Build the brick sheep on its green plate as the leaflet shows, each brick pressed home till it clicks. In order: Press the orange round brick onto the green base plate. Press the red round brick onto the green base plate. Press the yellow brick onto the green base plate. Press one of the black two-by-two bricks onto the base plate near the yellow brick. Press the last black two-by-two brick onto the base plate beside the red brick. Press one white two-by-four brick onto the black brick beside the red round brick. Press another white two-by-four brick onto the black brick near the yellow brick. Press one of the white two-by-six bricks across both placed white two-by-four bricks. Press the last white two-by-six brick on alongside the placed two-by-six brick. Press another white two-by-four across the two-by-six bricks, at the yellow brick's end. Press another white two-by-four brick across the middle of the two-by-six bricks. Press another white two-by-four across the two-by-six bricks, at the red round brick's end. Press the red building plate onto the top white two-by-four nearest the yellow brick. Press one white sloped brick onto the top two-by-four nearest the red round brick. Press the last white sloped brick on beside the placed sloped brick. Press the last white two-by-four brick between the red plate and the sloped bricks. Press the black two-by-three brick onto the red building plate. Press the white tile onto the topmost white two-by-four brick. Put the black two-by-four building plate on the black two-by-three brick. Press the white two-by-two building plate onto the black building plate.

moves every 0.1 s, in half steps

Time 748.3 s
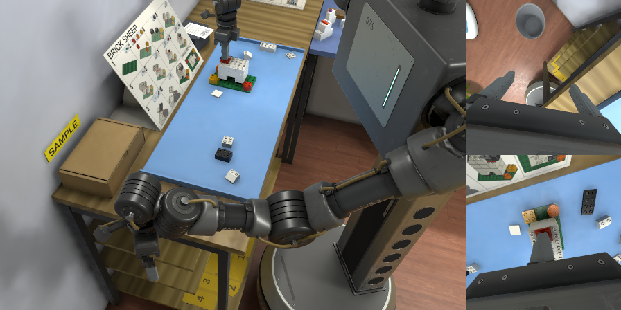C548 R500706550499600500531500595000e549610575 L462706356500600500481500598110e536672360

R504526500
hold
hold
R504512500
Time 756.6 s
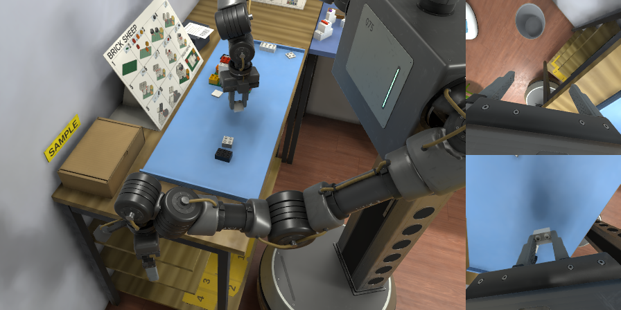C548 R512707487500600500596500529030e505611542 L462706357500600500481500598110e536673360

R505486575501458498500e565490579
R506484578500458500500e570490577 Le500500500
R506484578500460500500
R504486577500460500500
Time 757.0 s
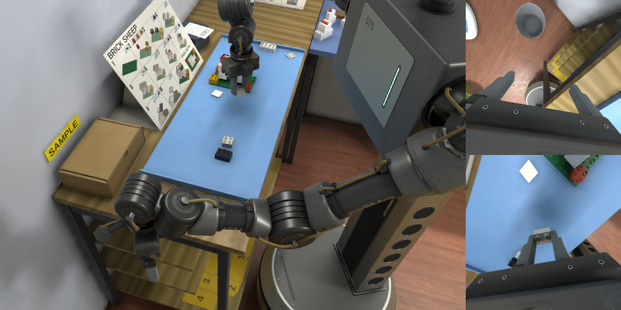C548 R513704504500600499582500558030e519609558 L462707357500600500481500598110e536673360

R503484574500458500500
R505484575502458501500
R505484575502458501500
R505484575502458501500
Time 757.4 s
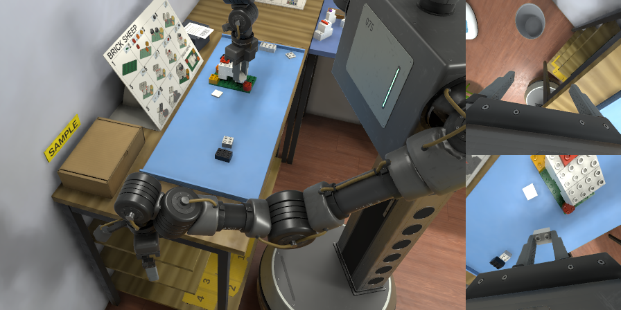C548 R513701518500600500563500578030e535608569 L462706357500600500481500598110e536673360

R506486578500458500500
R505484580500460500500
R505488580500462500500
R503506570502470501500
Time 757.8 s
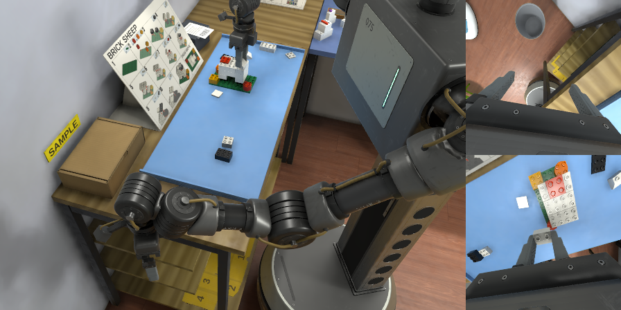C548 R514698534500600499539501592030e552610577 L462706357500600500481500598110e536673360

R503528554502480501500
R503536532502490501500
R500530513
R499516502500498500500
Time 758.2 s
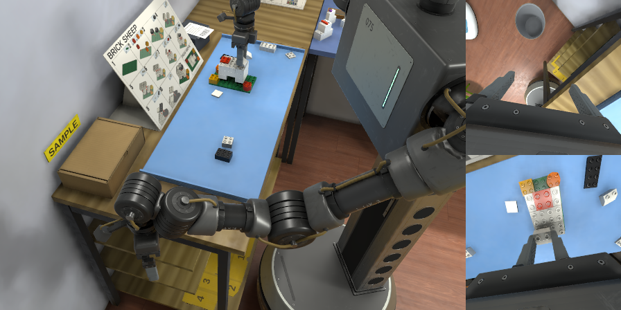C548 R515703542500600500530500595030e557611578 L462706357500600500481500598110e536673360

hold
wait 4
R501500498
hold
hold
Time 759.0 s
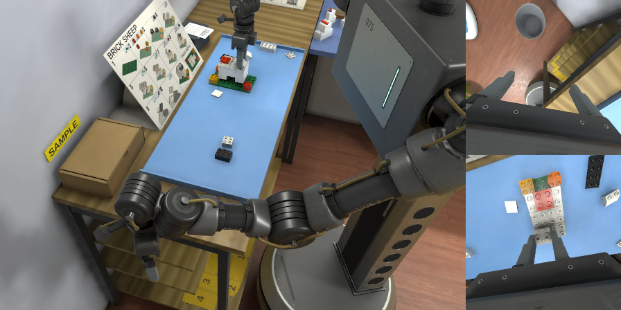C548 R515704541500600500530500595030e556611578 L462706356500600500481500598110e536673360

hold
R499502497
R499506497
R498508499
R498508499
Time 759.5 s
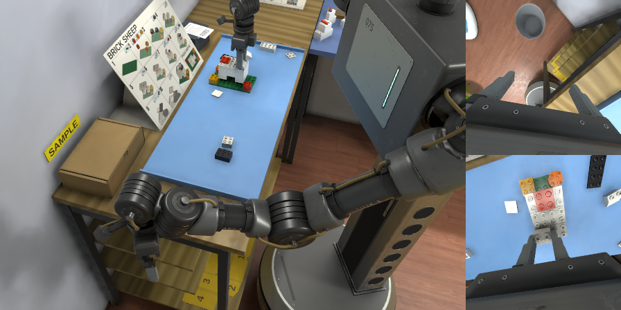C548 R514705541500600500530500595030e556611578 L462706356500600500481500598110e536673360

R500506500
hold
hold
R499502502
R499502506
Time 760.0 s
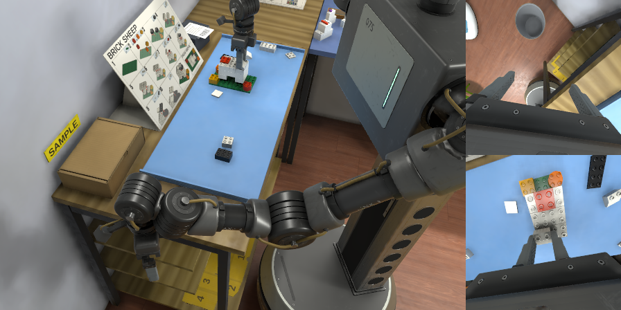C548 R514706541500600500530500595030e555611578 L462706356500600500481500598110e536673360

R499504506
R500506504
R500508500
R499514497
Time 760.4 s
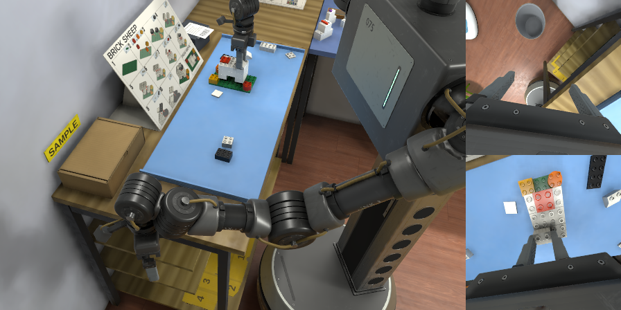C548 R514706542500600500530500595030e556612578 L462706356500600500481500598110e536673360

R499522497
R501528498500498500500
R501530498
hold
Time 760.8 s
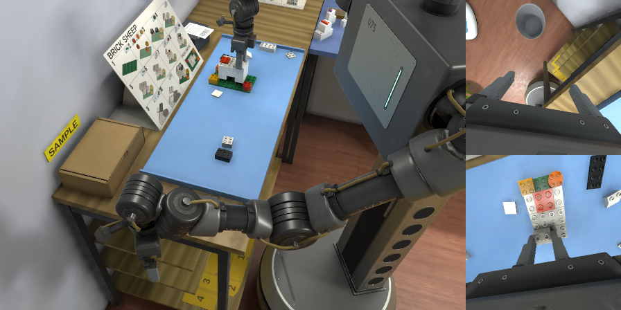C548 R514707541500600502530498596030e554611577 L463706356500600500481500598110e536673360

hold
hold
hold
R502518501
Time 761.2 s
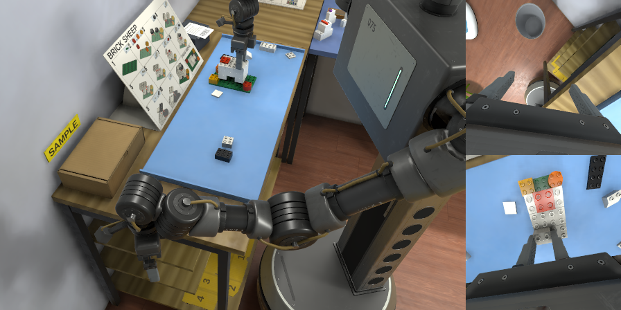C548 R514707541500600502529498596030e554612577 L463706356500600500481500598110e536673360

R502508501
R502502501
R500500500498500499512
R501498498498500499500
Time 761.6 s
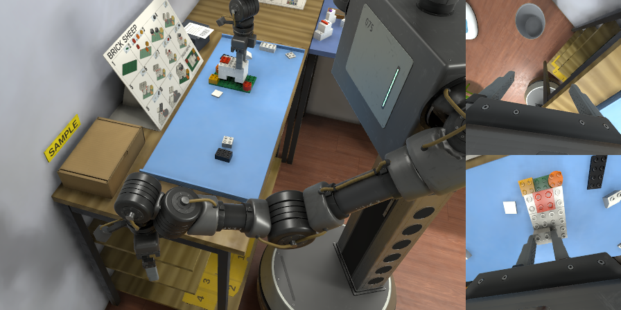C548 R514707541500600501529500596030e555612578 L462706357500600500481500598110e536673360

hold
hold
R500498500
R500486500
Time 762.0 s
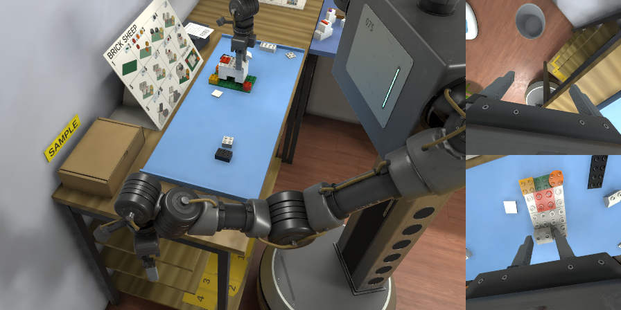C548 R514706541500600500529500596042e555612578 L462706356500600500481500598110e536673360

R499470502500502500500
R502452510500510500500
R504448524500520500500
R510468540500530500500
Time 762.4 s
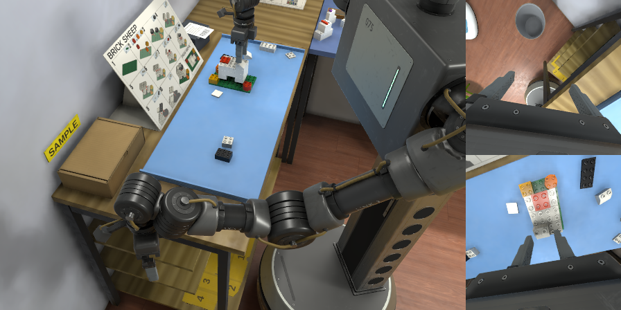C548 R514700543500600500533500594042e559611579 L462706356500600500481500598110e536673360

R510498553500538500503e545512508
R512516559500542500500
R510520560500542500500
R510520560500542500500
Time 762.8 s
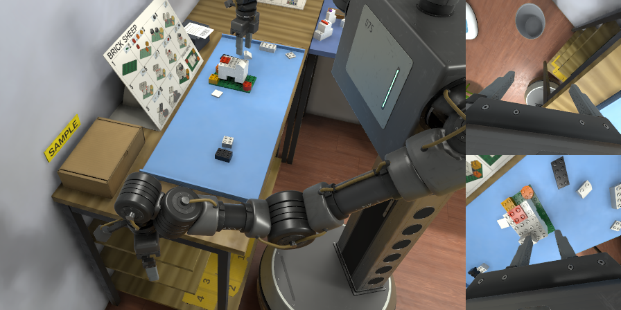C548 R517699554500600499559501581045e568613580 L462706357500600500481500598110e536673360

R510522558502542501500e524494505
R510524558503542499500e523494502
R510526558502542501500
R510526558500542500500
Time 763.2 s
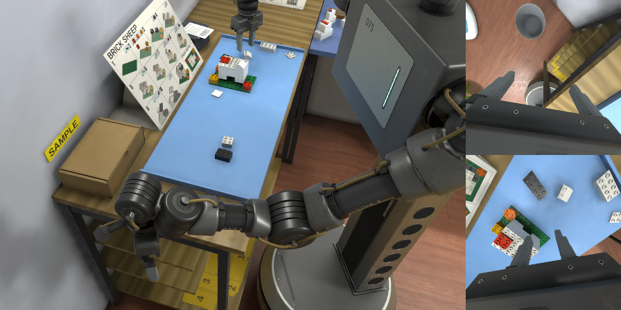C548 R519704566500600500580500560045e572613581 L462706356500600500481500598110e536673360

R510526558500542500500
R511524556500542500500
R509524555500542500500
R509526555502542501500
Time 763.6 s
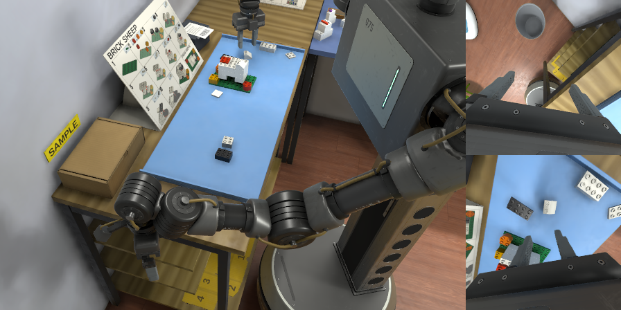C548 R521709577500600499594500535045e575613581 L462706357500600500481500598110e536673360

R509530553502542501500
R509540546500538500500
R506548538500534500500
R504544524502522501500
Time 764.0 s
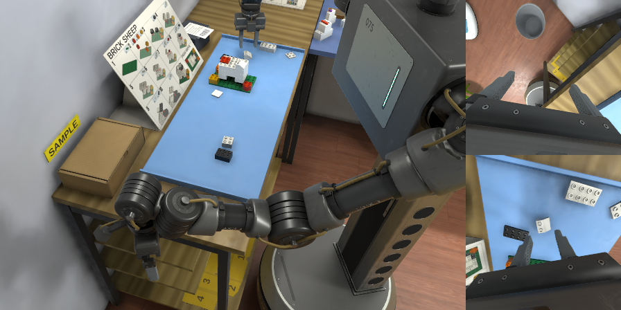C548 R522717587500600499600500509045e573613581 L462706357500600500481500598110e536673360

R502532510
R502516501
R501506498500500500500
hold
